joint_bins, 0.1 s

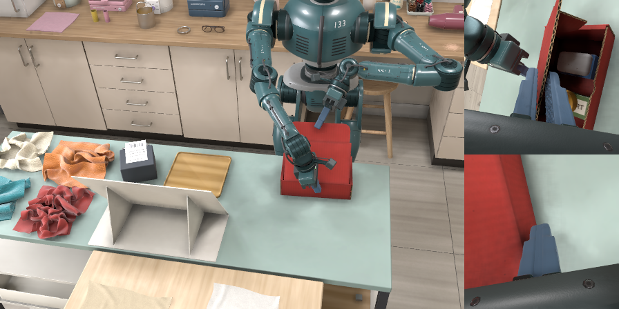R joints 82 -7 -101 26 115 -76 -63, 584 33 63, -13 31 -94, 99 3 -13, 0. L joints 86 38 -89 132 42 -70 4, 438 20 210, 64 -39 -66, -73 -2 -69, 11. Torso joints 387. Base. Camera 1784 63 1273, -73 -19 -66, -19 98 -6

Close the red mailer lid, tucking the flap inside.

127 127 128 127 128 129 127 0 128 128 128 128 128 128 128 0 128 128 128 128
